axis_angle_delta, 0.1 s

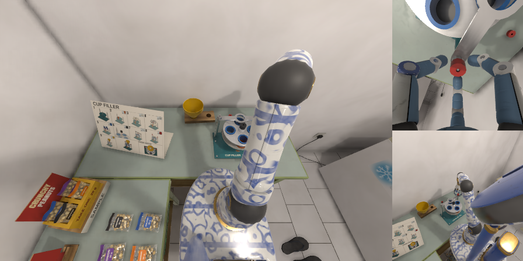R 485 -210 228, 0 1 -100, 100 0 0, 38, tips 0 -27 146, 23 14 147, -23 14 147. Base. Camera 11 151 757, 57 1 -82, 1 -100 0

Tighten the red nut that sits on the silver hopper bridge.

position: 0.0 0.1 0.0; rotation: 0.00 -0.02 1.00 29.5; gripper: 3.8; thumb: 0.0 0.1 0.0; index: 0.0 0.0 0.0; middle: 0.0 0.0 0.0
base: 0.0 0.0 0.0
